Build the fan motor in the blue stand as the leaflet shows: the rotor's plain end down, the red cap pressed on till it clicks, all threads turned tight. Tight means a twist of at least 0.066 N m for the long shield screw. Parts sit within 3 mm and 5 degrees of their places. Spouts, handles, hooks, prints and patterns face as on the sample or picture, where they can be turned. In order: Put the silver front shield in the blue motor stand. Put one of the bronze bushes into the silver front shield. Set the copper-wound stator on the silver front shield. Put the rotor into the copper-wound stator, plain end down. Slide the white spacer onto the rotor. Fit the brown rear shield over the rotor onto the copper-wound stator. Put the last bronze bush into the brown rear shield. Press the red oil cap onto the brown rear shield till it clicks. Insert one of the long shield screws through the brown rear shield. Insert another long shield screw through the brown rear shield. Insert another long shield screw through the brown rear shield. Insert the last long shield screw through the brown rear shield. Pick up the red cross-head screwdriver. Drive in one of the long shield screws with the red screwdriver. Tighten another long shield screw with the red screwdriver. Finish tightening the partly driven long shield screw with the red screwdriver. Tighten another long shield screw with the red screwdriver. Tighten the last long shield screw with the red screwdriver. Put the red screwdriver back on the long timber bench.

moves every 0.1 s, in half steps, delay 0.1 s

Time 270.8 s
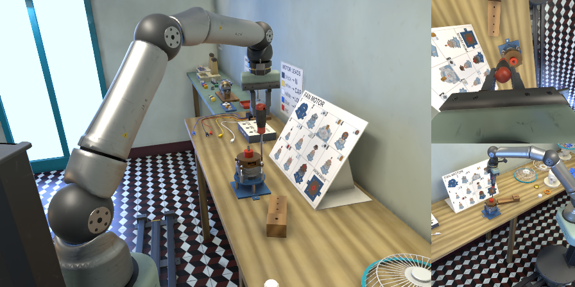C522 R530587507500600500402500480031e470519440

R502498499500390500500
R502500501500390500500
R502498501500398500500
R502498501500438500500
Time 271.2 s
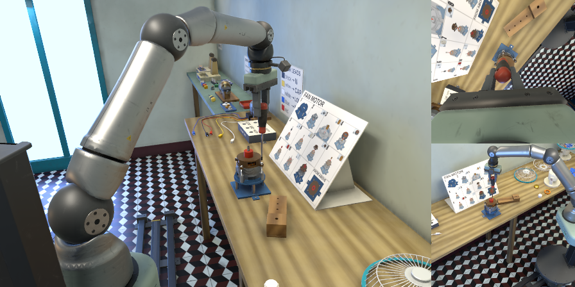C522 R531586507500600500448500415031e474520437

R500500500500478500500
hold
hold
R500510500500502500500
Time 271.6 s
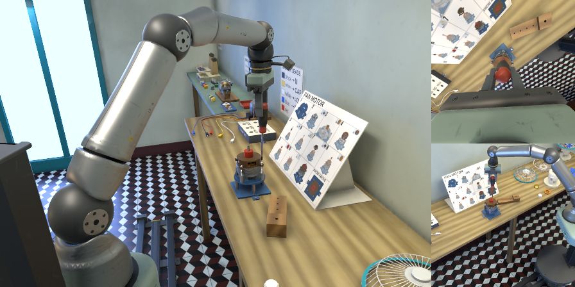C522 R531586507500600500456500410031e474520437

R498518499500512500500
R498514499500550500500
R499502498500588500500
R499500498500606500500e479498517
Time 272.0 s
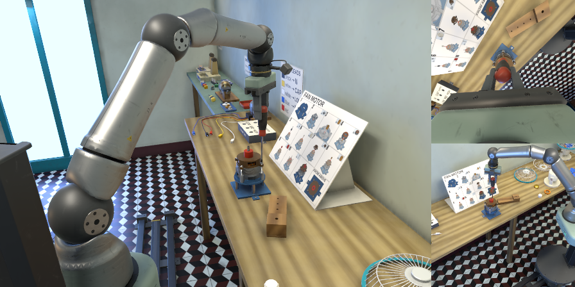C522 R530589507500600500427501432031e473520438

R498500499500608500500
R498500501498608499500
R498500501498610499500
R498502499500610500500
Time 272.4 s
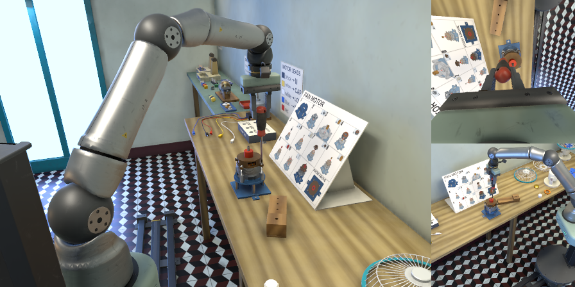C522 R530589507500600500400500508031e468520441

R498502499500610500500
R498502501500610500500
R497502503498610499500
R499502504500608500500
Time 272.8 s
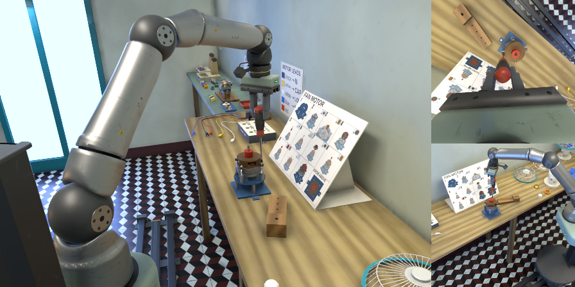C522 R529589507501600500439501579031e465520445

R499502502500610500500
R499502502500610500500
R501502502500610500500
R501502502500608500500
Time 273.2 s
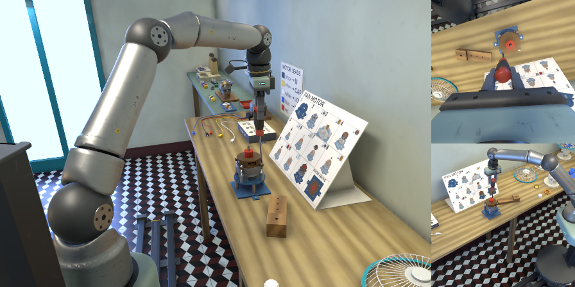C522 R529589508500600500518500598031e462522448

R501502502500610500500
R501502502500610500500
R501502502500608500500
R501502502500608500500e486514523
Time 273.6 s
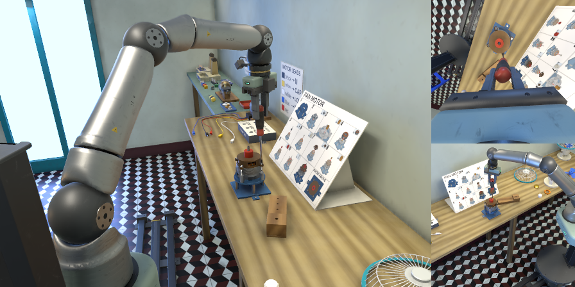C522 R530589508500600500585500553031e459524452

R502502501500610500500
R502502501500610500500
R502502501500600500500
R502496501500546500500
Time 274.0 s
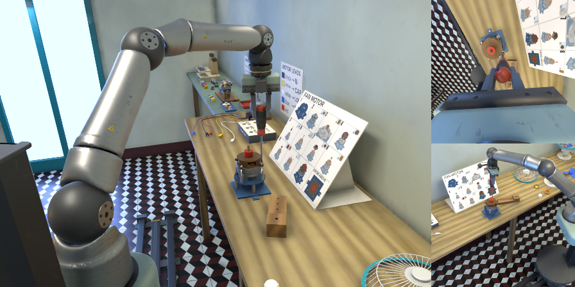C522 R530589508500600500597500475031e457527456

R499490502500486500500
R498490499500436500500
R498496499500406500500
R498498499502394501500
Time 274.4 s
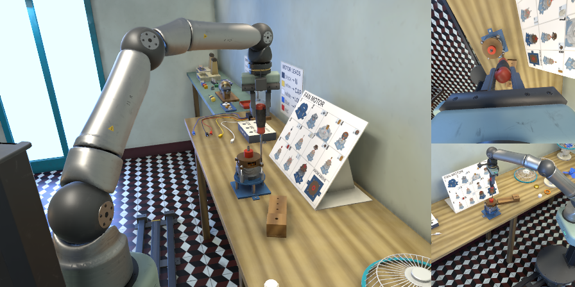C522 R530588508500600499599500514031e458525454

R498498499502392501500
R499498498500390500500
R499498498500390500500
R499498498500390500500
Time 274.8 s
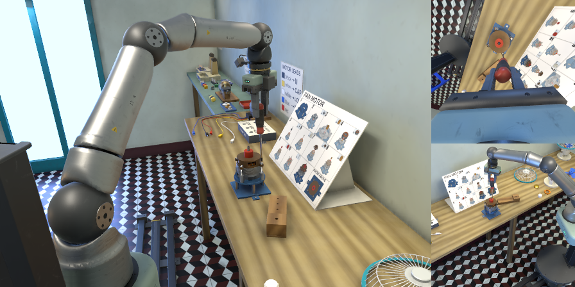C522 R530587508500600500557500582031e461523450

R499498498500390500500
R499498498500392500500
R499498498500392500500
R501498498500390500500
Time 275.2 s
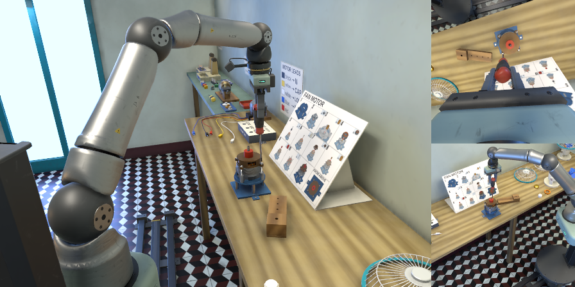C522 R529587507500600500477500597031e463521446

R501498498500390500500e511498490
R501498498500390500500
R501498498500390500500
R503498497500392500500
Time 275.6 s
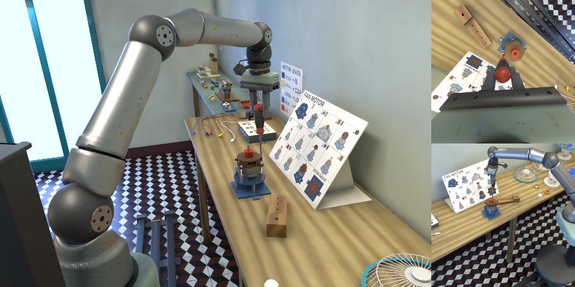C522 R529587507500600500412500548031e466520443

R502498499500390500500
R502498499500390500500
R502498499500392500500
R502498501500390500500
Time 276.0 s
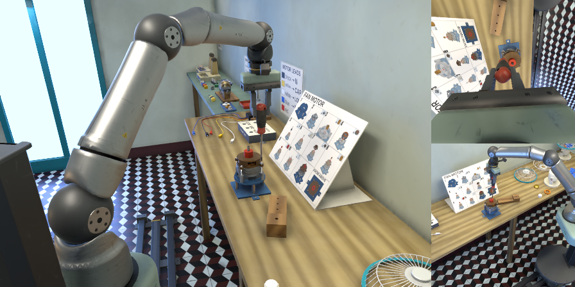C522 R530587507500600500405500468031e470519440

R501498502500390500500
R501500502500390500500
R502500501500398500500
R502498501500438500500
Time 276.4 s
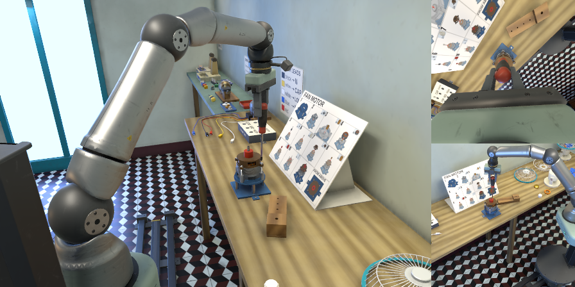C522 R530586507500600500459500409031e474520437

R500500500502478501500
R500500500
R500498500500500500500
R500500500
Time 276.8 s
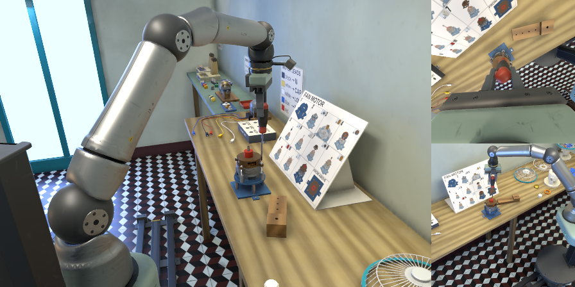C522 R531586507500600501468500405031e474520437

hold
hold
R500508500500502500500
R501518498500510500500
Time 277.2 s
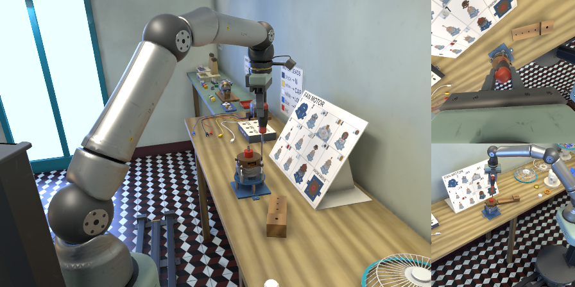C522 R531587507500600500468500405031e474520437

R501514498500548500500
R498504499500590500500
R498500499498606499500
R498500499498608499500
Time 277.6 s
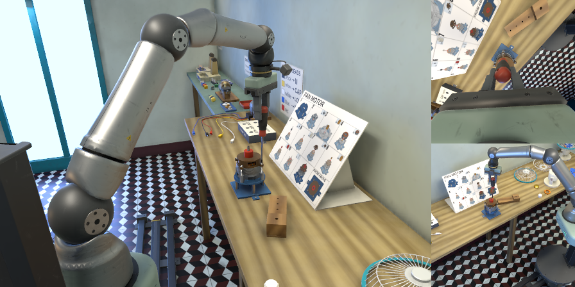C522 R530589507500600500422500437031e472520439

R498500499500610500500
R498500499500610500500
R498502499498610499500
R498502501498610499500
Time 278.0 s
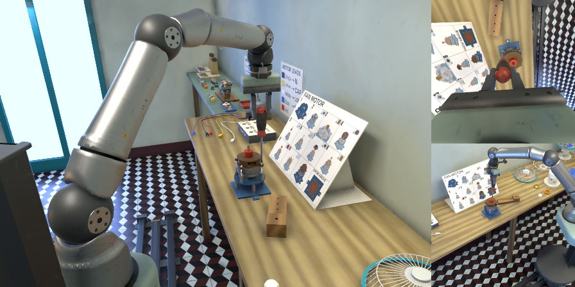C522 R530589507500600500401500516031e468520441

R498502501500610500500
R499502502500610500500
R499502502500608500500
R499502502498608499500
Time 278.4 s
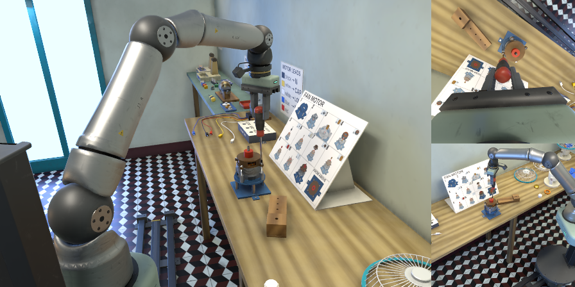C522 R530589507500600500446500584031e465521445

R499502502498610499500e479508523
R501502502498610499500
R501502502498610499500
R502502501501610498500
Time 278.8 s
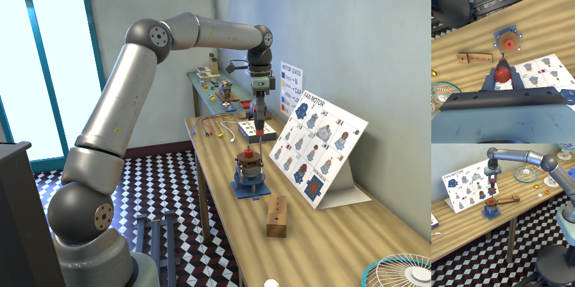C522 R530589508499600500526500597031e462522449

R502502501499608498500
R501502502498610499500
R504502501498610499500
R502502501498610499500
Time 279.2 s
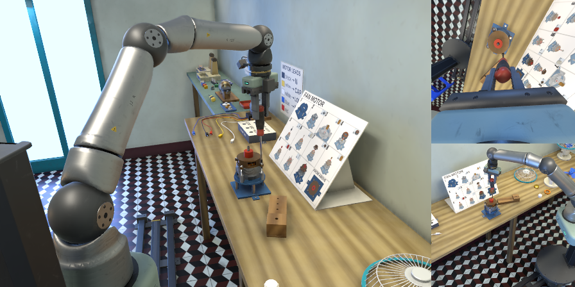C522 R530589508500600500589500546031e459525453

R502502501500610500500
R502502501499598498500
R500496500498546499500
R500490500500486500500
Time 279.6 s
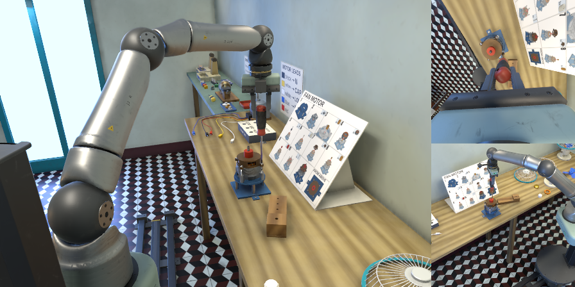C522 R530589508500600499599500484031e457527456

R501490498502436501500
R498494499500406500500
R498498499500392500500
R498498499500390500500
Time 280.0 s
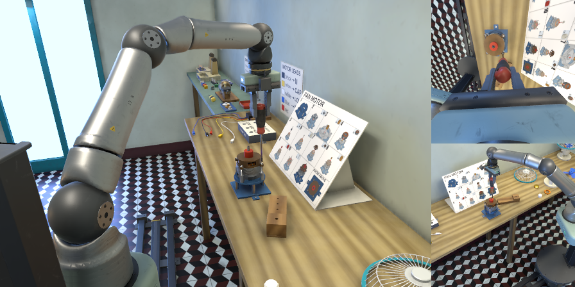C522 R530588508500600500589500546031e459524452

R499498498500392500500
R496500499500392500500e508492486
R499498498499390502500
R499496498499390502500
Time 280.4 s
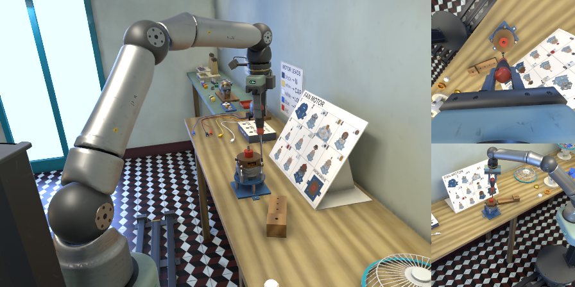C522 R529587508500600500526500597031e461522449

R501498496502392501500
R501500498502390501500
R501498498500390500500
R501498498500390500500
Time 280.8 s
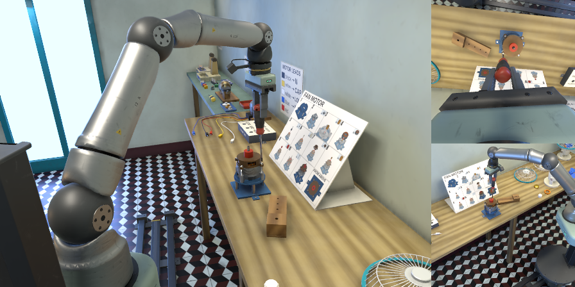C522 R530587507500600500446500584031e465521445

R501498498500390500500
R502498499500392500500
R502498501500392500500
R502498499500390500500
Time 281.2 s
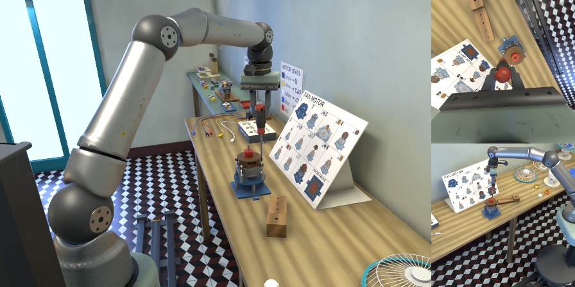C522 R530587507500600500401500517031e468520441

R502498499500390500500
R502498501502390501500
R502498501502390501500
R502498501500390500500
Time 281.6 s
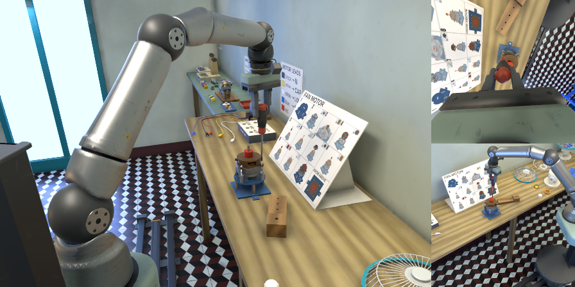C522 R531587507500600500422500438031e472520438

R501500502500390500500
R501500502500398500500
R500500500500438500500
R500500500500478500500
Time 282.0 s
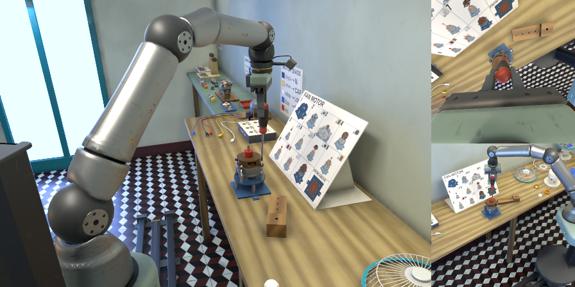C522 R531587507500600500479500402031e475520436

R500500500
hold
hold
R500508500500502500500e493498504
R500516500500512500500
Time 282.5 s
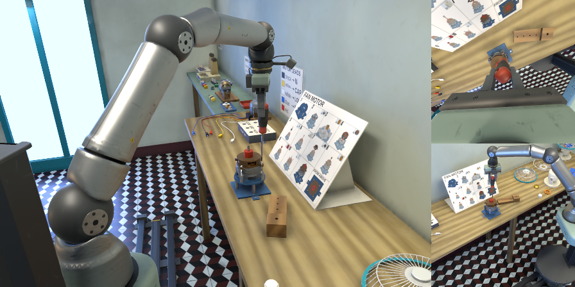C522 R531587507500600500480500402031e475520437

R498514501500550500500
R498506499500588500500
R498502499500604500500
R498502499500610500500
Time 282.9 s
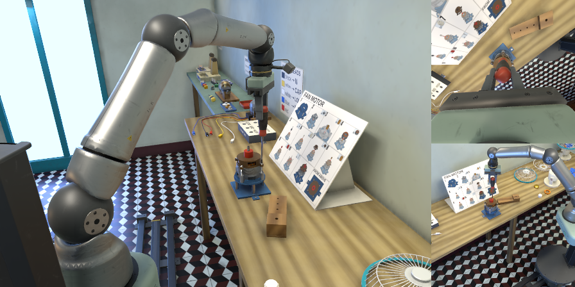C522 R531589507500600500439500421031e472520439

R498502499500610500500
R498502501500610500500
R498502501500610500500
R498504501500610500500
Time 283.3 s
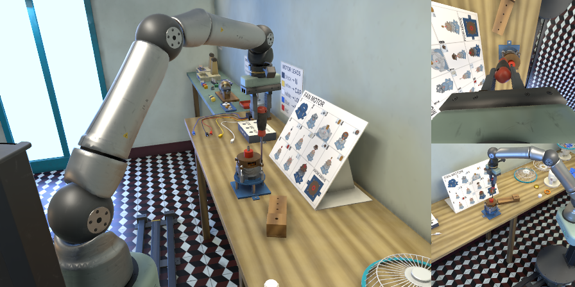C522 R530589507500600500400500493031e468520442

R498504501500610500500
R497504503500610500500
R499502504500608500500
R499502504500608500500
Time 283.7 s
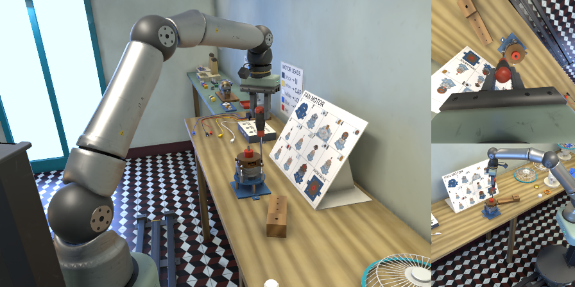C522 R530589507500600500428500569031e465521445

R499502504500610500500
R499502504500610500500
R501502502500610500500
R501502502500610500500
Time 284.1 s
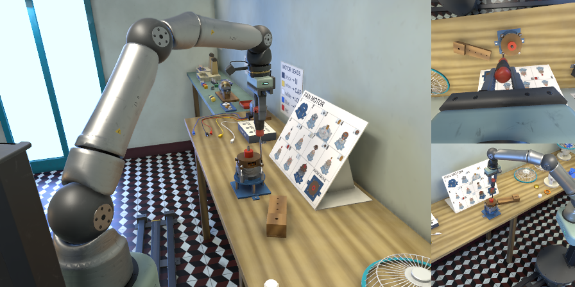C522 R530589508500600499502501600031e462522449

R501502502501610498500
R501502504501610498500e482512522
R503502503500610500500
R503502503500608500500
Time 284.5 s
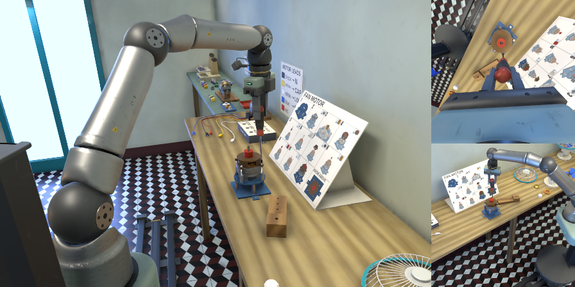C522 R530589508500600499576501565031e459525453

R502502501501608498500
R502502501501600498500
R502496501501548498500
R499490502502486501500
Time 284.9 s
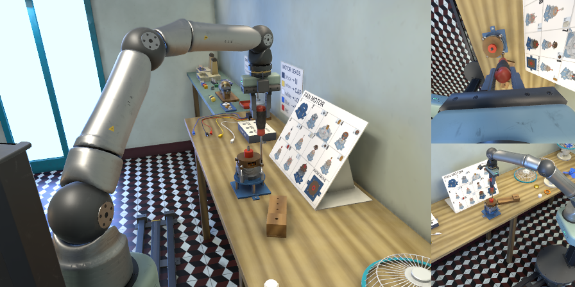C522 R530589508500600499600500496031e457527456

R499490502502436501500
R500494500500404500500
R499498498500392500500
R497498497500392500500
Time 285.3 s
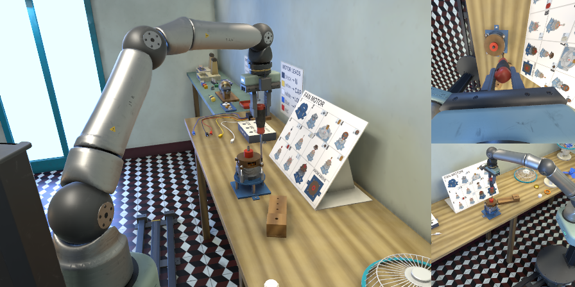C522 R530588509500600499588500548031e459525452

R499498498500392500500
R498500499500390500500
R499500498500390500500
R499498496500390500500e508492486
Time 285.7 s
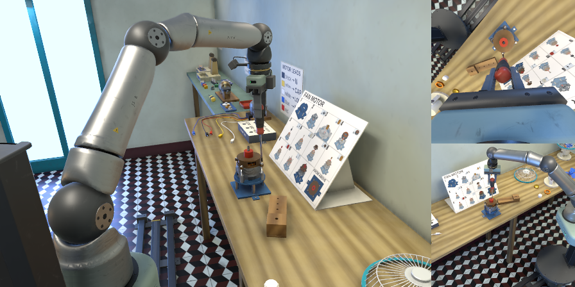C522 R530588508500600500523500597031e462522448

R501498498499390502500
R501498498499392502500
R501498496500392500500
R501498496502390501500
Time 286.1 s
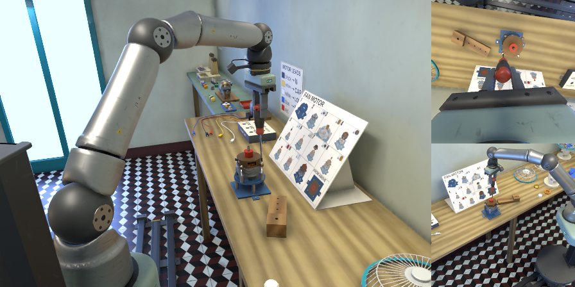C522 R530588507500600500444500583031e465521445

R501498498500390500500
R502498499500390500500
R500498500500390500500
R502498499500392500500
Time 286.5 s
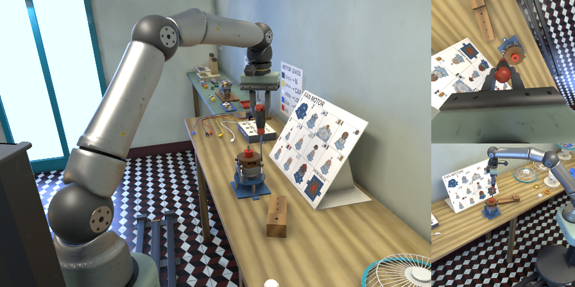C522 R530587507500600500401500514031e468520441

R502498501500392500500
R504498501500390500500
R504498501500390500500
R502498501502390501500
